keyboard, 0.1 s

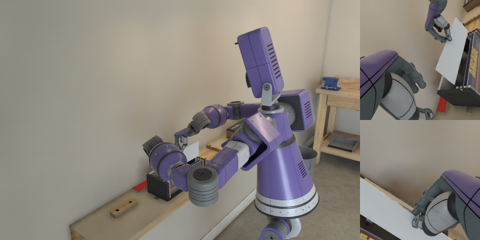R -17 730 1479, -7 100 6, -76 -9 64, 0, tips 15 41 123, 23 52 124, 6 51 125, -10 42 56. L -129 668 1236, -20 93 32, -6 31 -95, 36, tips 16 -22 124, 23 -72 125, 6 -73 126, -10 -40 66. Base. Camera 941, -1 36 93, 100 3 0

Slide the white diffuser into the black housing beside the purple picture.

R> a1 f2
